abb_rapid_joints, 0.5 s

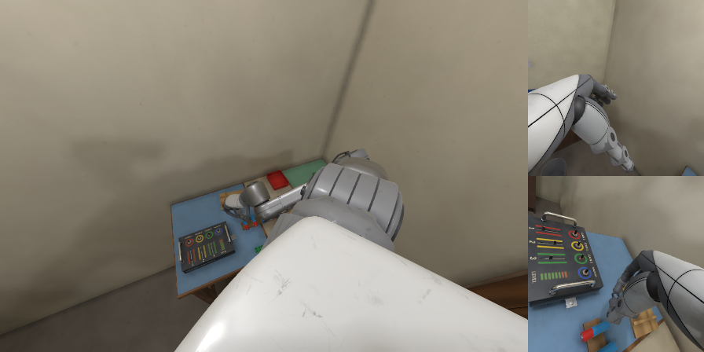R joints -6 63 -44 123 4 -46 59, 424 -338 114, 0 0 -100, 98 18 0, 2, tips 18 38 122, 19 63 124, 7 49 68, -11 47 60. L joints -21 79 95 122 -75 98 -105, 281 417 757, 50 -55 -67, -80 -60 -11, 104, tips 9 10 133, 25 -112 135, 7 -113 135, -11 -113 131. Torso joints 907. Base. Head -58 47. Camera 94 -66 823, 36 -57 -74, -84 -54 0
T_ROB_R: MoveAbsJ [-5.6,63.0,-44.4,122.6,3.6,-45.6,59.0], vmax, fine, tool0;
T_ROB_R: g_MoveTo 1.9;
T_ROB_R: Set_thumb [17.6,37.8,122.4];
T_ROB_R: Set_index [18.8,63.2,124.0];
T_ROB_R: Set_middle [7.3,48.7,67.9];
T_ROB_R: Set_ring [-10.7,46.8,60.2];
T_ROB_L: MoveAbsJ [-20.8,78.8,94.6,121.7,-74.8,97.9,-105.4], vmax, fine, tool0;
T_ROB_L: g_MoveTo 103.7;
T_ROB_L: Set_thumb [8.8,9.9,133.1];
T_ROB_L: Set_index [24.9,-112.4,134.8];
T_ROB_L: Set_middle [6.5,-112.5,135.3];
T_ROB_L: Set_ring [-11.3,-113.1,131.3];
Set_torso [906.7];
Set_base [0.0,0.0,0.0];
Set_head [-57.5,47.4];

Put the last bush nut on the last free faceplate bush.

T_ROB_R: MoveAbsJ [7.6,50.8,-52.8,115.7,5.2,-52.0,54.6], vmax, fine, tool0;
T_ROB_R: g_MoveTo 0.2;
T_ROB_R: Set_thumb [18.3,44.9,119.9];
T_ROB_R: Set_index [20.0,56.4,120.9];
T_ROB_R: Set_middle [7.3,47.9,68.4];
T_ROB_R: Set_ring [-10.7,46.9,60.3];
T_ROB_L: MoveAbsJ [-20.8,78.8,94.7,121.7,-74.7,98.0,-105.4], vmax, fine, tool0;
